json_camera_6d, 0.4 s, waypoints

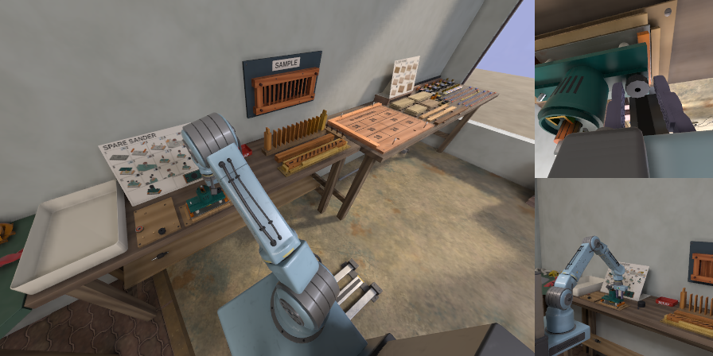R -244 56 830, 0 72 69, 84 -38 39, 34. Base. Camera 686, 0 -72 -70
{"arm": {"position": [-0.244, 0.056, 0.830], "rotation": [-0.546, -0.576, 0.609, 0.838, -0.378, 0.393], "gripper": 0.034}, "base": [0.000, 0.000, 0.000]}

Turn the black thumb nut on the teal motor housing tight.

{"arm": {"position": [-0.232, 0.061, 0.825], "rotation": [-0.996, -0.062, 0.068, 0.091, -0.691, 0.717], "gripper": 0.034}, "base": [0.000, 0.000, 0.000]}
